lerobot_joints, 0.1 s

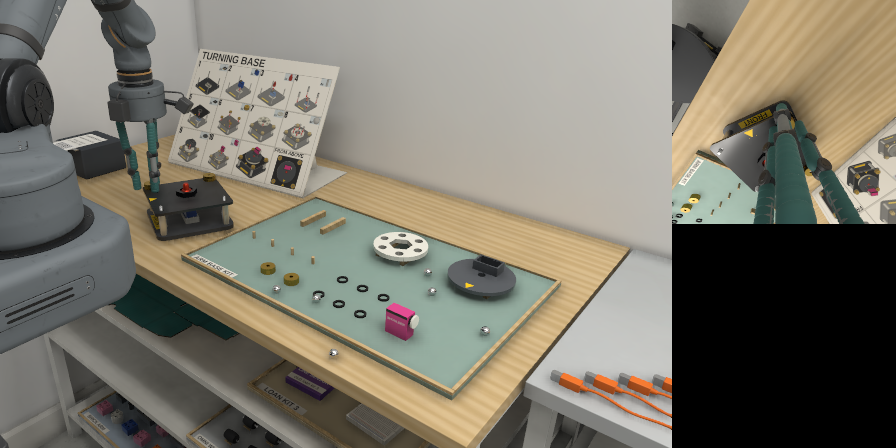R joints -68 35 40 101 -11 45 -152, 443 356 874, 0 0 -100, 12 99 0, 31. Torso joints 754. Camera -171 -648 1319, 69 58 -43, 64 -77 1
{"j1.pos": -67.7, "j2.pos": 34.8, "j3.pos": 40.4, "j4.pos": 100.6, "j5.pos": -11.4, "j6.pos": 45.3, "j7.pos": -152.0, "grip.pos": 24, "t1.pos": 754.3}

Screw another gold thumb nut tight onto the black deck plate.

{"j1.pos": -67.4, "j2.pos": 34.7, "j3.pos": 40.3, "j4.pos": 101.2, "j5.pos": -10.9, "j6.pos": 44.2, "j7.pos": -154.2, "grip.pos": 15, "t1.pos": 754.1}
